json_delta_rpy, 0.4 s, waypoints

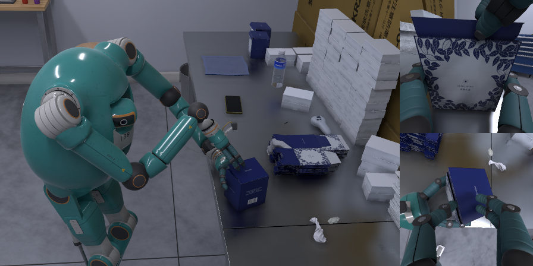R 527 47 908, 63 1 -77, 43 -83 34, 34, tips 0 -26 146, 12 25 147, -12 25 147. L 552 53 826, 67 -75 0, -75 -67 0, 126, tips 0 74 146, 12 -73 147, -12 -72 147. Base. Camera 669 -1266 1894, -17 82 -55, 97 24 4

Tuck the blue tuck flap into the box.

{"right": {"position": {"x": -4.2, "y": 5.6, "z": -3.0}, "rotation": {"roll": 0.6, "pitch": 0.4, "yaw": 0.4}, "thumb": {"thumb_x": 0.0, "thumb_y": 0.3, "thumb_z": 0.0}, "index": {"index_x": 0.0, "index_y": -0.1, "index_z": 0.1}, "middle": {"middle_x": 0.0, "middle_y": -0.1, "middle_z": 0.1}}, "left": {"position": {"x": 0.0, "y": 0.0, "z": -0.2}, "rotation": {"roll": -0.1, "pitch": 0.1, "yaw": 0.0}, "grip": 0.90, "thumb": {"thumb_x": 0.0, "thumb_y": -7.9, "thumb_z": 3.1}, "index": {"index_x": 0.0, "index_y": 6.6, "index_z": 2.7}, "middle": {"middle_x": 0.0, "middle_y": 5.8, "middle_z": 2.1}}, "base": {"forward": -0.1, "left": -0.1, "turn_left": 0.0}}
